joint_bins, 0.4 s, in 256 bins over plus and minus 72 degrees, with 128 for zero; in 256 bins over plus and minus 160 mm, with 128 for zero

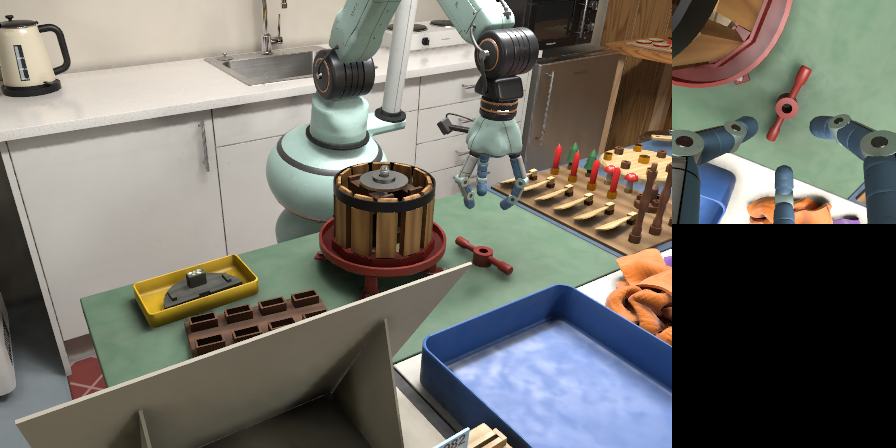R joints 6 22 91 1 58 -91, 502 -50 138, -1 0 -100, 9 100 -1, 52, tips 0 -34 147, 29 17 147, -30 17 147. Torso joints 243. Base. Camera 1138 -778 576, -74 48 -47, 54 84 -1

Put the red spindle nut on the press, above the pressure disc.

126 135 130 127 120 126 94 128 128 128 128 128 128 128 128 128 128 128 128 128
